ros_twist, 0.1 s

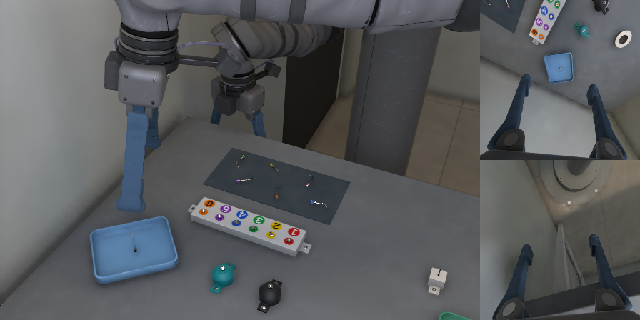R 315 -171 692, 0 0 -100, 0 100 0, 124. L 658 -52 929, 16 -8 -98, 78 62 8, 124. Camera 992 384 1371, -61 -49 -63, -63 78 0

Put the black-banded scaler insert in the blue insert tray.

finished: true
